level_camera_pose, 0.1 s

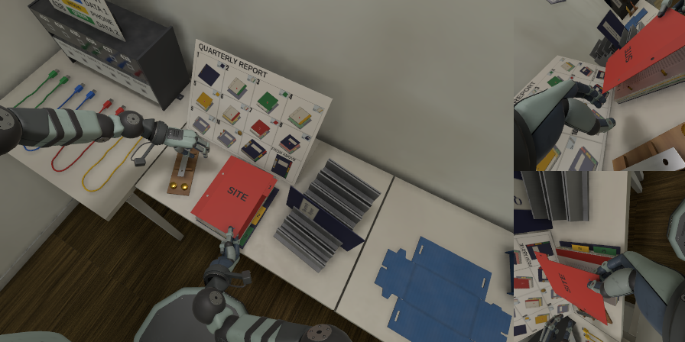R -83 757 172, -2 -2 100, 23 97 2, 0, tips 14 33 104, 20 44 105, 6 41 105, -9 36 47. L -187 743 397, 31 95 -1, -95 31 -1, 30, tips 12 -18 104, 20 -61 105, 5 -61 105, -9 -34 55. Base. Camera 841, -2 91 42, 100 2 0
R479689293498498600523597502000t500500500i500500500m500500500r500500500 L453686349531595499405531499030t500500500i500500500m500500500r500500500 B500500500

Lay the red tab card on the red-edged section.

R479692293499501600530595499000t500519492i498493497m498491495 L453686349531595499405531499031
